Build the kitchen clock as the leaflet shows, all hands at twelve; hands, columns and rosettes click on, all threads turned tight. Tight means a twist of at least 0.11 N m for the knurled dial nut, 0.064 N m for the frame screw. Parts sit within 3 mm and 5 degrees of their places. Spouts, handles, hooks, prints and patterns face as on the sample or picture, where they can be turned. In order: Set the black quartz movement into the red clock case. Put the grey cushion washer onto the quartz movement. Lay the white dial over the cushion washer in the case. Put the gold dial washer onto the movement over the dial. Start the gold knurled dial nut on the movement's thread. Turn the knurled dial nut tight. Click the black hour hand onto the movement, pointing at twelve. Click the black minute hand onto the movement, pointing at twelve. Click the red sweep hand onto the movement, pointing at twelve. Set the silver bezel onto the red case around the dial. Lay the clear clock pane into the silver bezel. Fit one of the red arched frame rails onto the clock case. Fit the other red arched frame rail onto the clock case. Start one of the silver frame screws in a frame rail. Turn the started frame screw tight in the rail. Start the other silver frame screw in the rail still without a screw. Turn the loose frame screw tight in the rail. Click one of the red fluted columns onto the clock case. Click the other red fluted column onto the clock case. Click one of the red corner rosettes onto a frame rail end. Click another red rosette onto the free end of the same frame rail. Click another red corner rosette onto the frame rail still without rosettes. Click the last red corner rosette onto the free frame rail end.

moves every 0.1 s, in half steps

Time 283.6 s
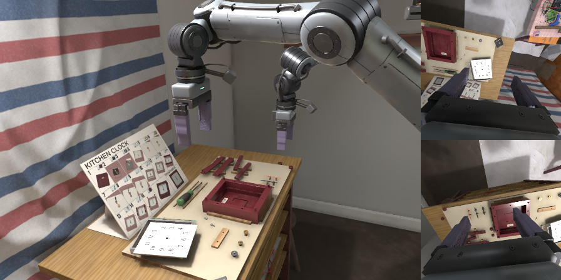C522 R557616512500600500457500410094e625528536 L485571426500600500457500410094e548512384

hold
B503498500
B510494500
B520489500
B530484501
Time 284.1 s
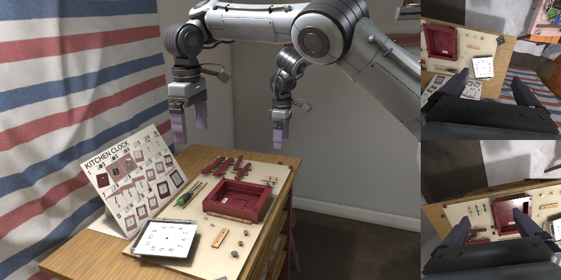C522 R553616517500600500457500410094e622528540 L481571432500600500457500410094e545512388

B539479501
B546475501
B551471501
B554469501
B556469501
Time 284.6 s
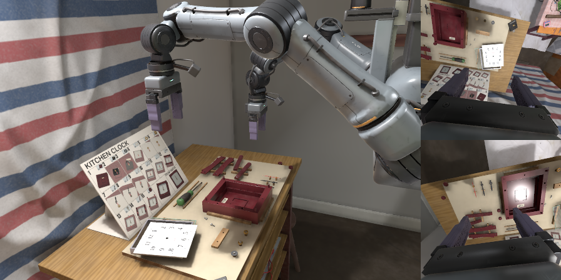C522 R534616543500600500458500409094e604528564 L463571457500600500458500409094e528512412

B556470501
B553471501
B549473500
B543476500
B536480501
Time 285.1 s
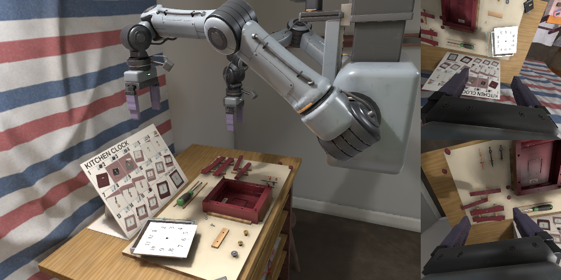C522 R515616568500600500458500409094e584528590 L444571482500600500458500409094e509512438

B527485501
B517490500
B507496500
hold
hold
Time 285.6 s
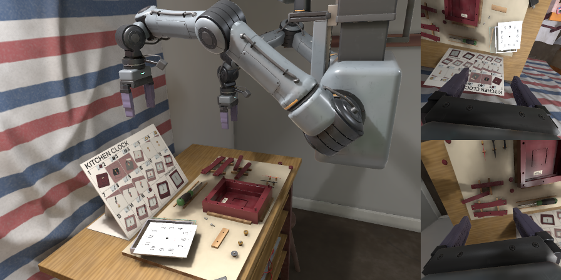C522 R511616573500600500458500409094e578528598 L440571487500600500458500409094e503512446

hold
hold
hold
hold
hold
R500502500e498498501 L500502500e495496494
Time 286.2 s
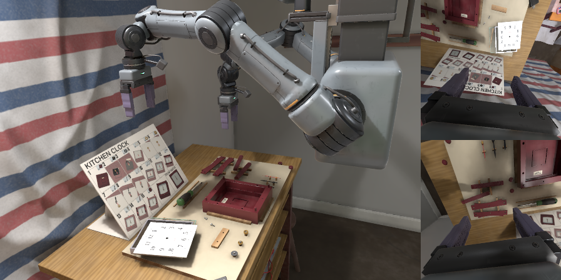C522 R511616573500600500458500409094e579528598 L440571487500600500458500409094e503512446

Re497494502 Le492490486
Re495490504 Le489486483
Re495488504 Le488484482
Re495486504 Le487480480
Re492484503 Le484478480
